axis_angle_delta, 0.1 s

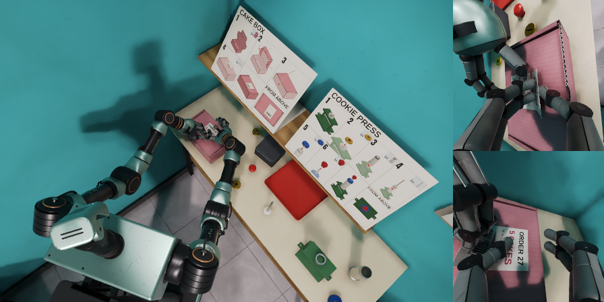R 738 -42 925, 57 63 -52, 82 -45 35, 50, tips 0 -34 145, 12 33 147, -12 33 147. L 677 -5 933, 27 -62 -74, -59 49 -63, 4, tips 0 24 145, 12 1 145, -12 4 144. Base. Camera 45 -314 2238, 40 12 -91, 32 -95 2

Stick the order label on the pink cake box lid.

right position: 0.0 0.0 -0.4; rotation: -0.99 -0.13 -0.10 0.4; gripper: 5.2; thumb: 0.0 -0.3 0.0; index: 0.0 0.0 0.0; middle: 0.0 0.0 0.0
left position: 0.0 0.1 0.0; rotation: 0.30 0.94 0.16 0.1; gripper: 0.4; thumb: 0.0 0.0 -0.1; index: 0.0 0.0 0.0; middle: 0.0 0.0 0.0
base: 0.0 0.0 0.0
